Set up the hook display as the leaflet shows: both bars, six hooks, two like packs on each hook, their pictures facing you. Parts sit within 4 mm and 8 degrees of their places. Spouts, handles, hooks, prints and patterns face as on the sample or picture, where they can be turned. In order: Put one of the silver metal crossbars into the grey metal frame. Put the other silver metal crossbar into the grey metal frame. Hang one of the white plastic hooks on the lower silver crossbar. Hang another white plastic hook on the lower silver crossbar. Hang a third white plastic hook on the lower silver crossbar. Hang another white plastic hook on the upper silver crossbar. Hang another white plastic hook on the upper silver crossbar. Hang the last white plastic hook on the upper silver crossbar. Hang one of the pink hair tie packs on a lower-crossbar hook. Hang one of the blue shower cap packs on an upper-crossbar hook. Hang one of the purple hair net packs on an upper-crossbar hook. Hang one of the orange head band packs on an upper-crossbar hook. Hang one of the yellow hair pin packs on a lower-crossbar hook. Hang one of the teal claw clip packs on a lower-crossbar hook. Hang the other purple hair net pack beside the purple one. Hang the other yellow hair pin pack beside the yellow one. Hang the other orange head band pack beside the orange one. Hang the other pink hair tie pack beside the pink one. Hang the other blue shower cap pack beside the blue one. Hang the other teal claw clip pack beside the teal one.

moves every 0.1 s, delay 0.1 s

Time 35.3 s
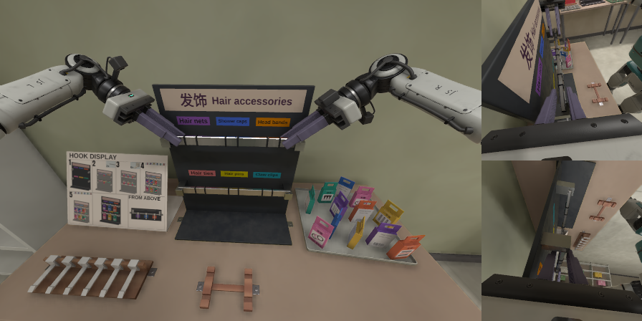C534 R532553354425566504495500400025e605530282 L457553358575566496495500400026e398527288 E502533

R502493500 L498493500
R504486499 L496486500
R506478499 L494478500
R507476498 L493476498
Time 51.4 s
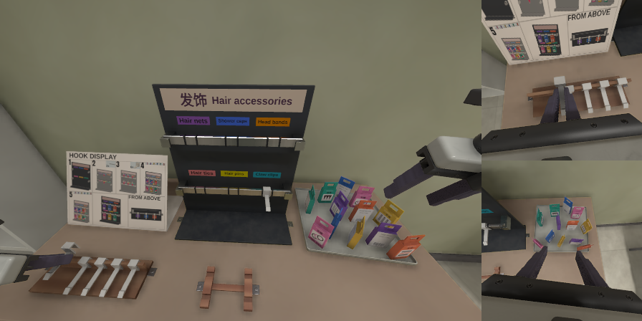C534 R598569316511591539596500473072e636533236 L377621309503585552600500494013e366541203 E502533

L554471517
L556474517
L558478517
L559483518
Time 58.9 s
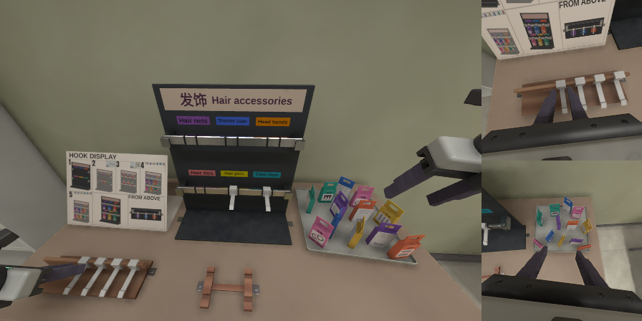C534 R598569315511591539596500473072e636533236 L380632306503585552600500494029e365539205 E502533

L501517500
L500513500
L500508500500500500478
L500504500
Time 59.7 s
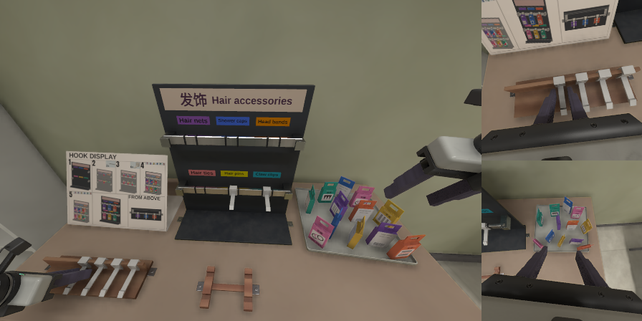C534 R598569315511591539596500473072e636533236 L380639306503585552600500494028e364540209 E502533

hold
hold
L500499500
L500495500
L500490500
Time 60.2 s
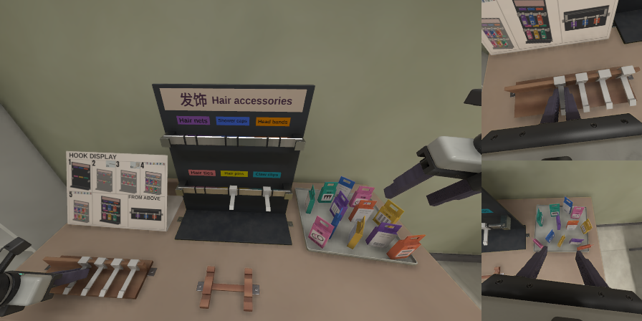C534 R598569315511591539596500473072e636533236 L380638306503585552600500494013e364540209 E502533

L501481500
L503473501
L510469505
L519468510e500503498
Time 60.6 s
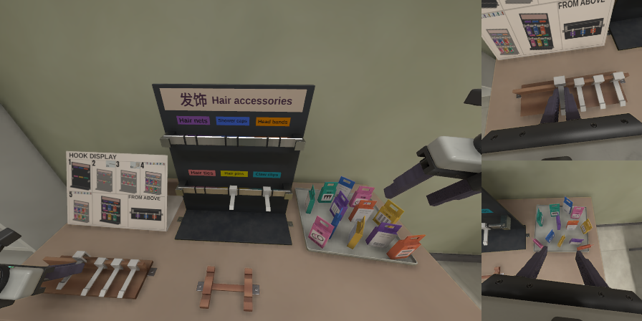C534 R598569315511591539596500473072e636533236 L381629306503585552600500494013e365538206 E502533

L530467515e498507509
L539465519
L545466522499500500500
L549468524
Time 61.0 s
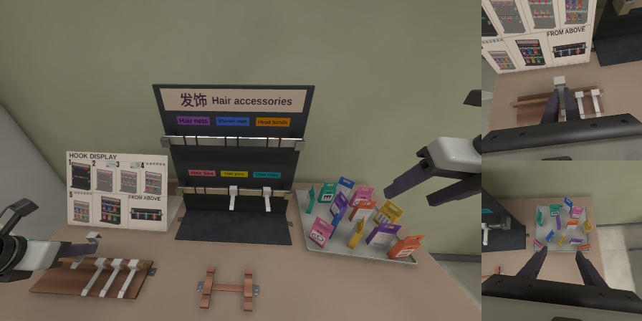C534 R598569315511591539596500473072e636533236 L396614313503586552600500494013e364540209 E502533

L552474525499500500500
L553479526
L555484527
L557487528499500499500e517497572
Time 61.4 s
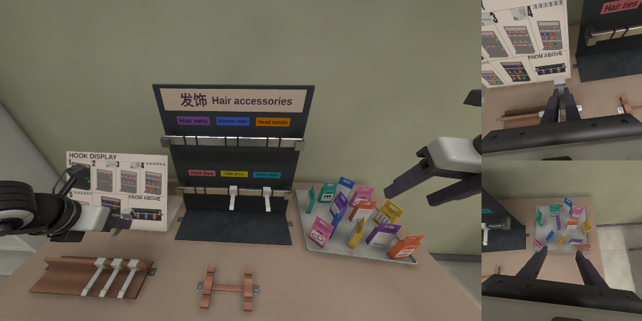C534 R598569315511591539596500473072e636533236 L419603324502586550600500495013e363542234 E502533

Re500499499 L558488528e526494571
L558488527e534492567
L556488527500500500500
L554489526
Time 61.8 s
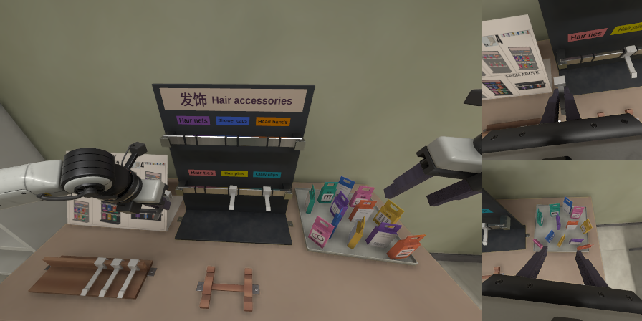C534 R598569315511591539596500473072e636533236 L445597337502587549600500495013e374539265 E502533

L545492522
L534495519500501500500
L520501518
L509506517
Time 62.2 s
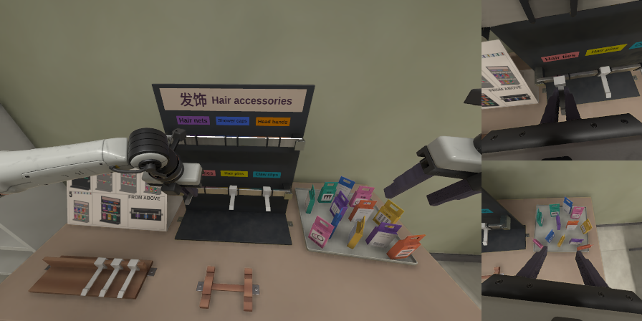C534 R598568315511591539596500473072e636533236 L463594346502588548600500495013e390537284 E502533

L503506513
L501503507
L500501503
hold
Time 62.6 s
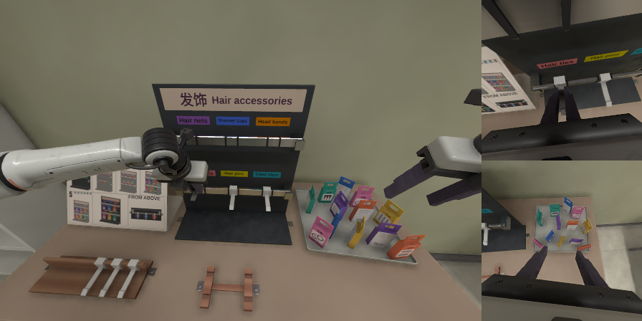C534 R598569315511591539596500473072e636533236 L464596351503587549600500494013e394538287 E502533

hold
hold
L500504500
L500509500
L501514500
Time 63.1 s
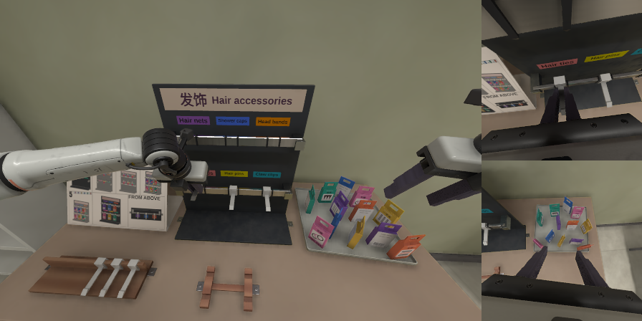C534 R598569315511591539596500473072e636533236 L464597351503587549600500494013e394539287 E502533

L501516500
L500514500
L500512500e500502500
L500507500500499499500
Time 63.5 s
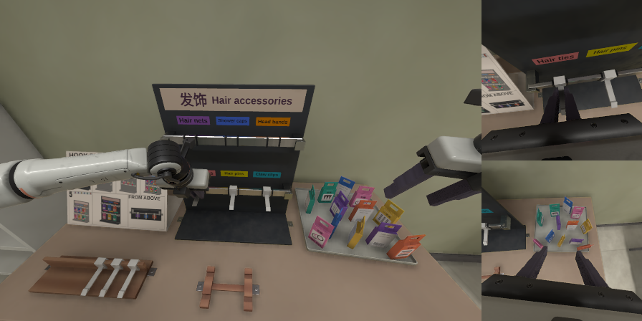C534 R598569315511591539596500473072e636533236 L464603351503587549600500494013e394542287 E502533

hold
L500501500
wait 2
L500501500499500500516
hold
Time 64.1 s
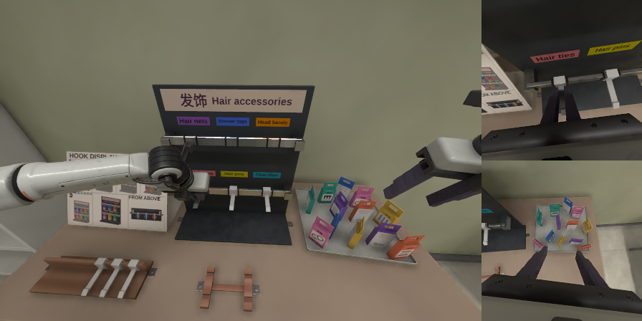C534 R598569315511591539596500473072e636533236 L464605351503587549600499495013e394542287 E502533

hold
hold
hold
hold
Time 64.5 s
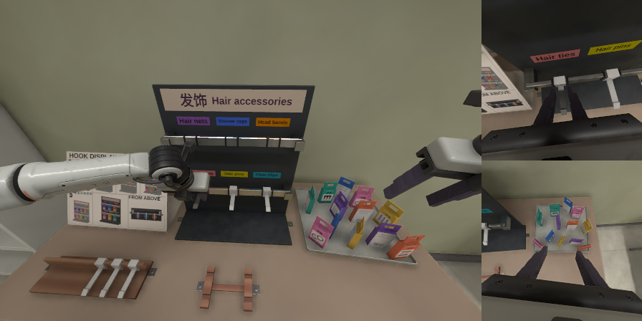C534 R598569315511591539596500473072e636533236 L464606351503588548600499495029e394542287 E502533

L500498498
L500495495
L498489491
L497484485
L490484480
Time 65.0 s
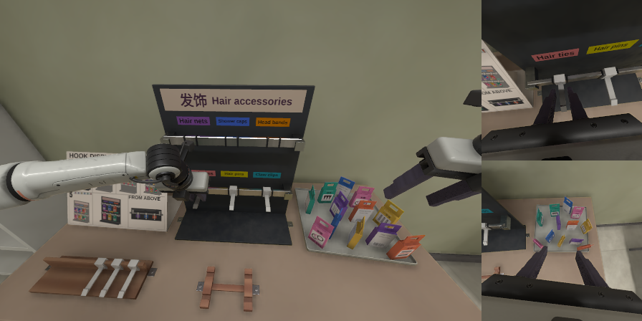C534 R598569315511591539596500473072e636533236 L464603349503588548600499495029e393541286 E502533

L479487478
L467491477
L457496474
L453503473499501501500
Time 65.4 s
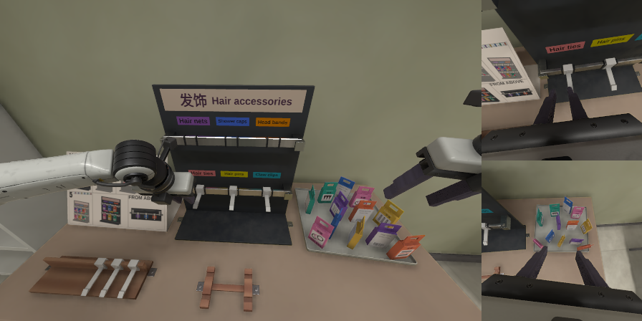C534 R598569315511591539596500473072e636533236 L455597340503587549600499495029e384539278 E502533

L452512473
L452520473499500500500
L452527473
L452530473499500500500
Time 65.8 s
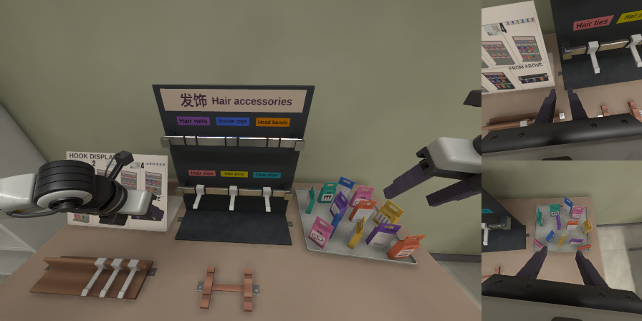C534 R598569315511591539596500473072e636533236 L434602327503588548600499494029e368542254 E502533

L451531472
L450532472499500501500
L451532473e498496447
L455529475499500500500e502496456
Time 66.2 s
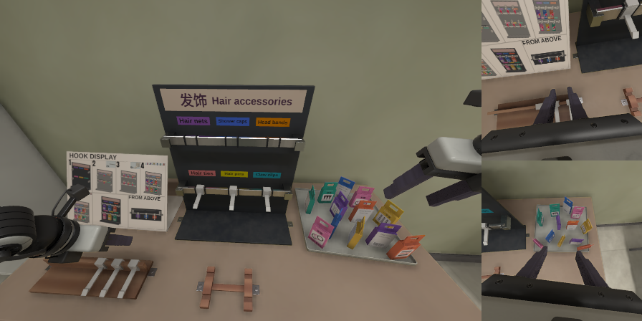C534 R598569315511591539596500473072e636533236 L412616315503588547600500494029e363541227 E502533

L462524479e503496464
L472517484
L483511490
L492505496
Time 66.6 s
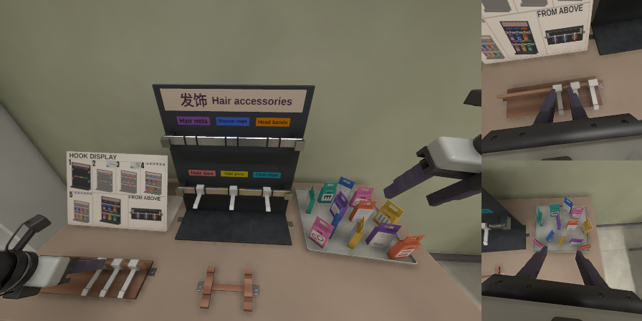C534 R598569315511591539596500473072e636533236 L395626306503588547600499494029e364540210 E502533

L497502499
hold
L500500500
hold
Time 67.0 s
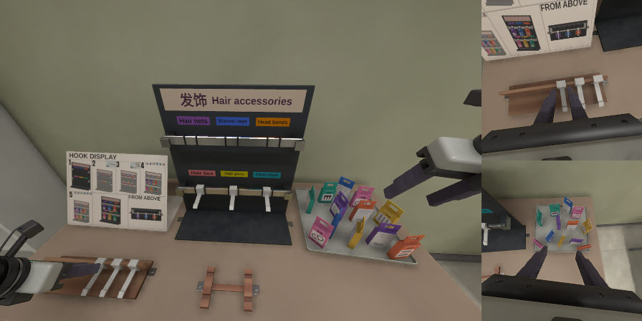C534 R598569315511591539596500473072e636533236 L393628305503589546600500494029e364539209 E502533

hold
hold
L501499501
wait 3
L500503500
L500507500
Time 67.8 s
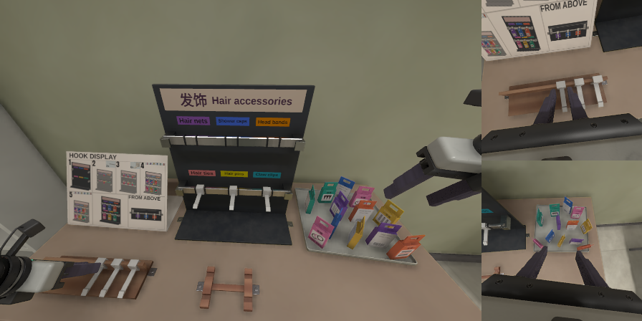C534 R598569315511591539596500473072e636533236 L393628305503589546600500494029e364539209 E502533

L500512500
L500517500
L500519500
L500518500
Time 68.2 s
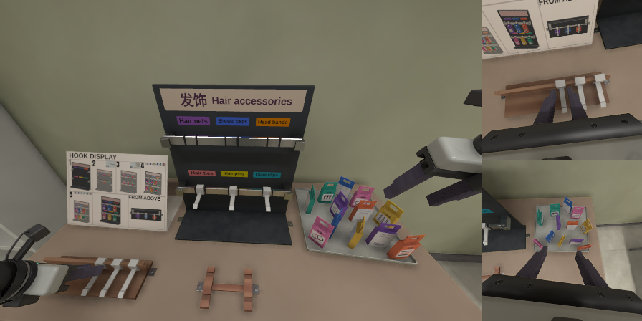C534 R598569315511591539596500473072e636533236 L393633305503589546600500494029e364540212 E502533

L501513500
L500508500499500500478
hold
hold
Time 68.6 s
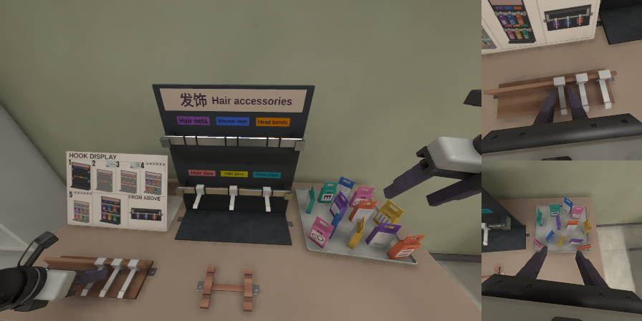C534 R598569315511591539596500473072e636533236 L393639305503589546600499494029e363540216 E502533

hold
hold
hold
hold
L500495500
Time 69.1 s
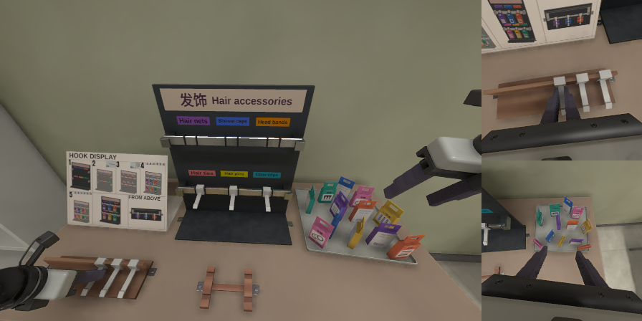C534 R598569315511591539596500473072e636533236 L393639305503589545600499494013e363540216 E502533

L501489500
L501481501
L503474502
L511471506
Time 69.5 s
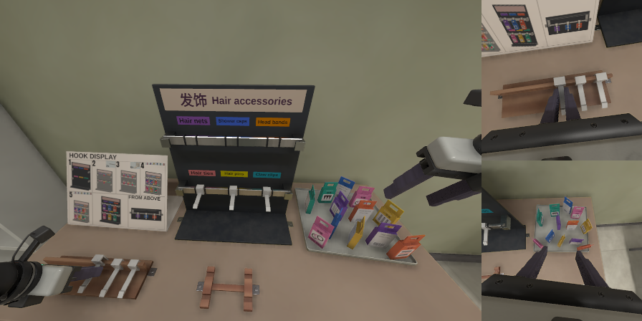C534 R598569315511591539596500473072e636533236 L394633305503589545600500494013e363540214 E502533

L521471510
L533471515
L543470520
L549469523
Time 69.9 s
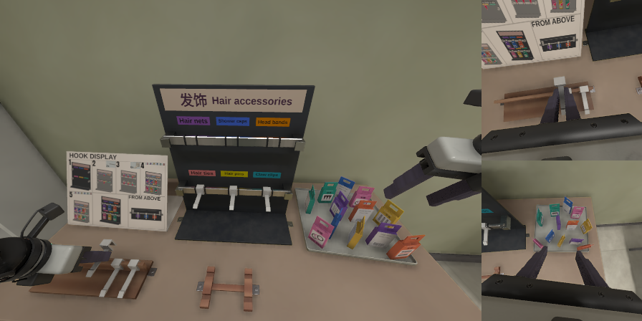C534 R598569315511591539596500473072e636533236 L405619310503589545600500494013e363540217 E502533

L551469524
L551468523499500500500
Re500501500 L551468523e516495567
L551468524e523489565
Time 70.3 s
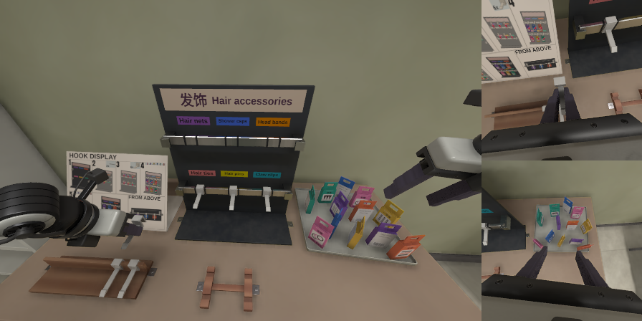C534 R598569315511591539596500473072e636533236 L428605321503589545600500494013e365542242 E502533

L550468524500500500500e530486562
L551468522
L552467521500500500500
L553467518
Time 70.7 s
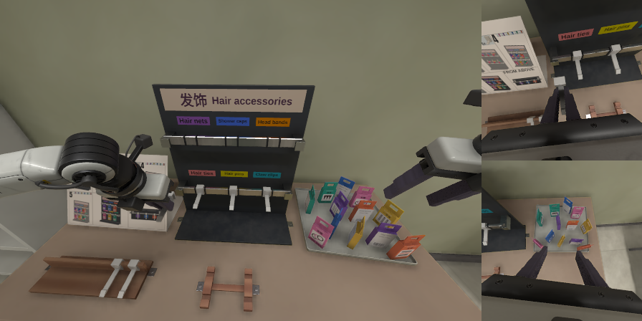C534 R598569315511591539596500473072e636533236 L450591331502590544600500495013e377537270 E502533

L553467515
L553466511e548477533
L554465508e550474527
L555465507500501499500
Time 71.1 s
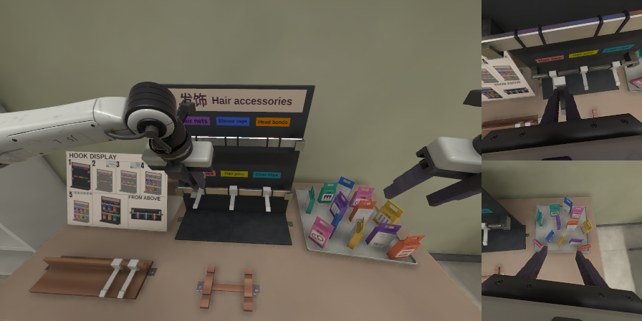C534 R598569315511591539596500473072e636533236 L474575337502590544600500495013e398528288 E502533

L555465507499500499500
L554465506
L554466506
L554465507501501500500
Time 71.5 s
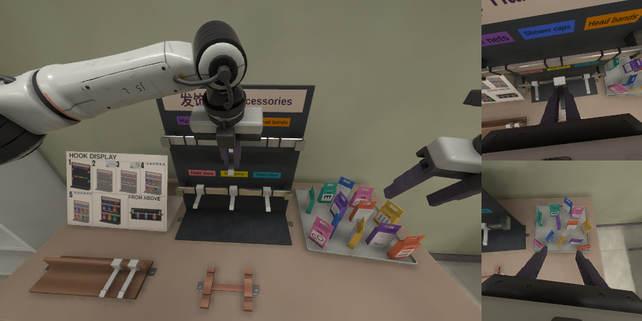C534 R598569315511591539596500473072e636533236 L498560339502591542600500495013e422517296 E502533

L551467506
L544472506
L534479507500500499500
L522491512
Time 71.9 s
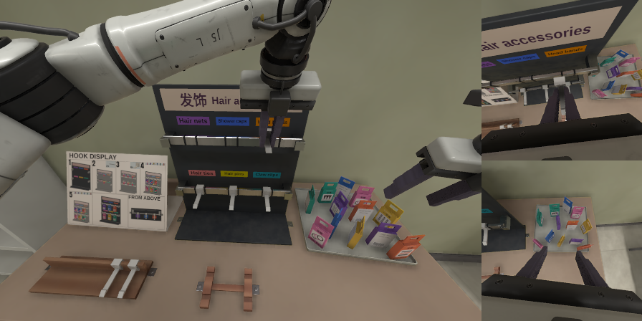C534 R598569315511591539596500473072e636533236 L519546342502591542600501495013e447509295 E502533

L511501516
L504505514
L501504509
L500502504501500500500
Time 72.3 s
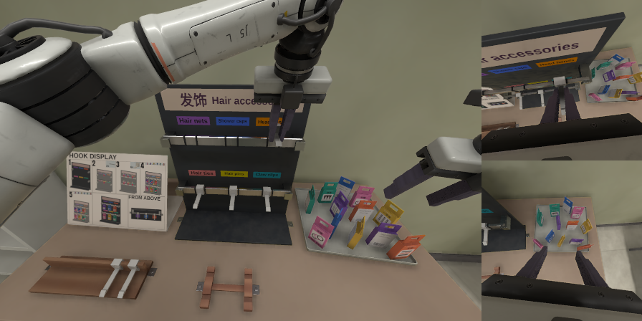C534 R598569315511591539596500473072e636533236 L524546347502591541600500495013e456509293 E502533

hold
hold
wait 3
L499500499
hold
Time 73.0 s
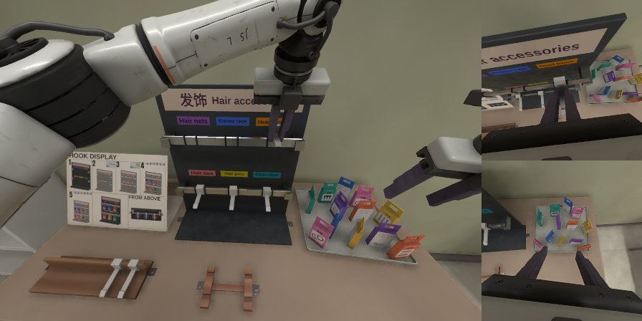C534 R598569315511591539596500473072e636533236 L524547348502591542600500495013e456509294 E502533

hold
hold
L501502501
L501504501501500500500
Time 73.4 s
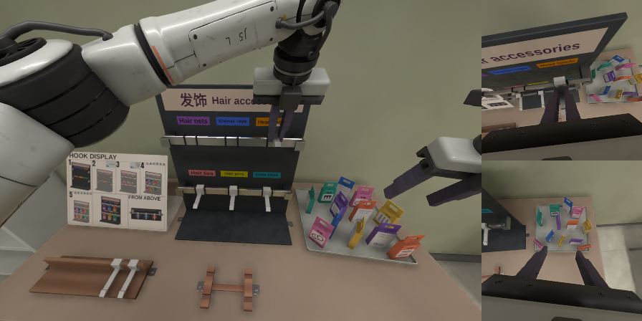C534 R598569315511591539596500473072e636533236 L524547348502591542600500495013e456509294 E502533

L500509501
L500514500
L500516500
L500514500
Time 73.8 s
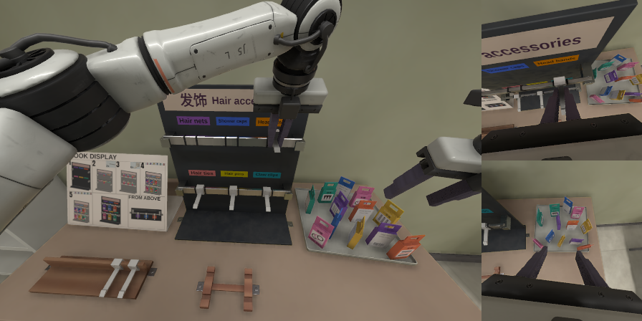C534 R598569315511591539596500473072e636533236 L524551348502590543600500495013e455511295 E502533

L500509500
L500504500
L500501500
hold
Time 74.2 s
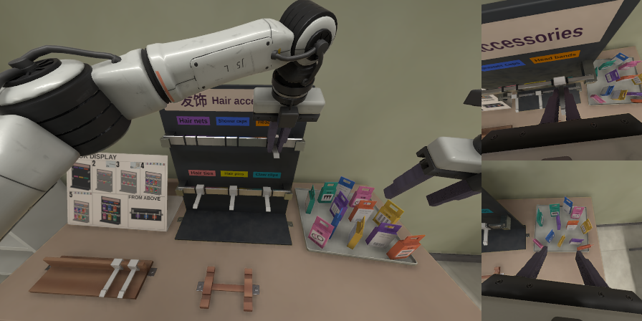C534 R598569315511591539596500473072e636533236 L524555348502590543600500495013e454513296 E502533

hold
L500500500500500500516
hold
hold
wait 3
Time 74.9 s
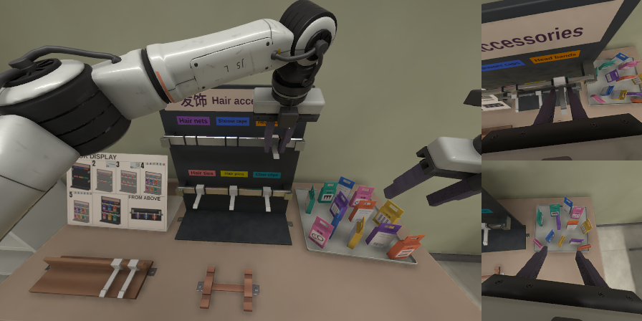C534 R598569315511591539596500473072e636533236 L524555348502590543600500495029e454513296 E502533

L500498498
L500495495
L498490490
L496486485
L490488480
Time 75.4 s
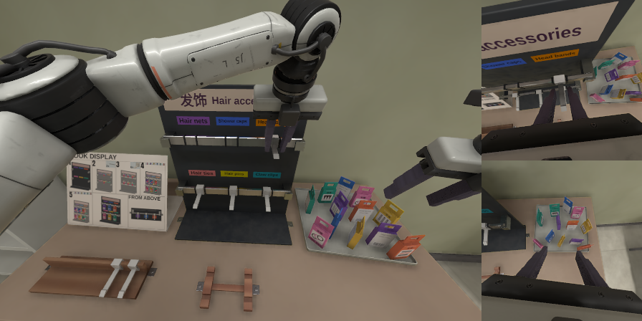C534 R598569315511591539596500473072e636533236 L524553346502590543600500495029e453511295 E502533

L481495477499500500500
L469505475
L458513472498500500500
L450518469497500500500
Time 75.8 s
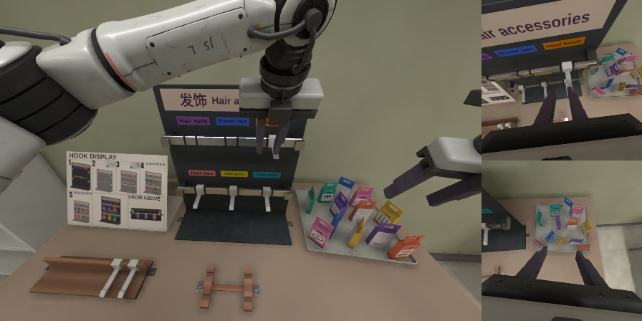C534 R598569315511591539596500473072e636533236 L515550336503590543600500495029e442510296 E502533

L447520469
L447523471497500501500e445502487
L448527475497500501500e446504483
L448532479497500501500e448516483
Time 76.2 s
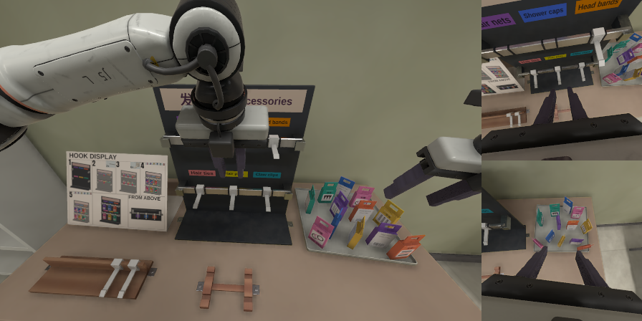C534 R598569315511591539596500473072e636533236 L493559323503591541600499494029e417513293 E502533

L449537485496500501500e451524482
L450540489e451527477
L450541490497500501500
L450541490
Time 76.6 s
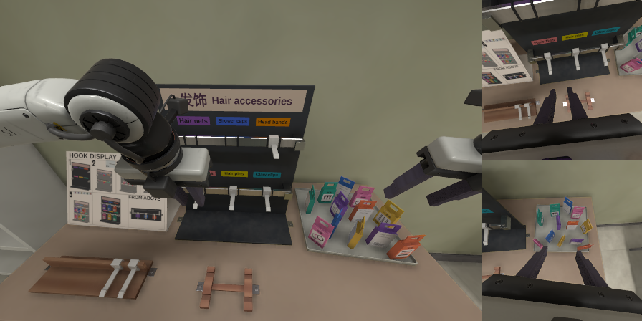C534 R598569315511591539596500473072e636533236 L470574315503592538600500494029e394522284 E502533

L450541491498500500500
L450541491498500500500
L450540490498499501500
L450540490498500501500
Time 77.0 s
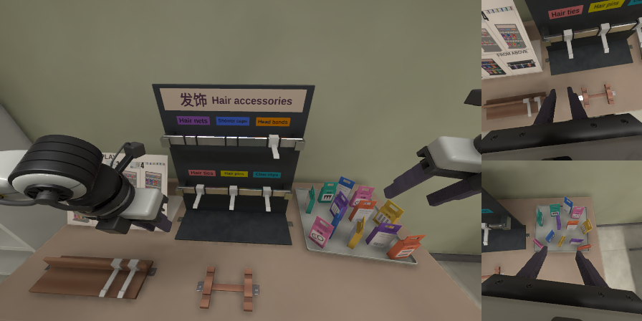C534 R598569315511591539596500473072e636533236 L448593311503594535600499494029e374535265 E502533

L450540491498500500500
L450540491498500500500
L450540491498500501500
L454537491
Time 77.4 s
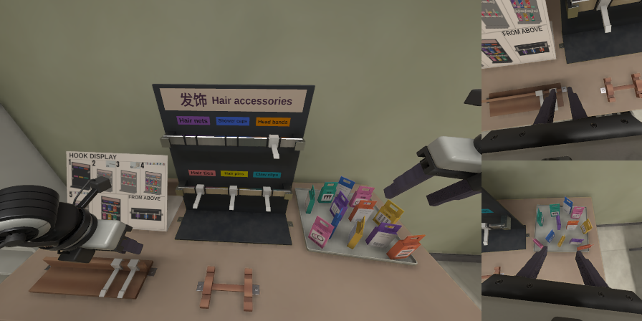C534 R598569315511591539596500473072e636533236 L426611307503595532600499494029e364542240 E502533

L461532493499499501500
L471523495
L482514497499500500500
L491507498
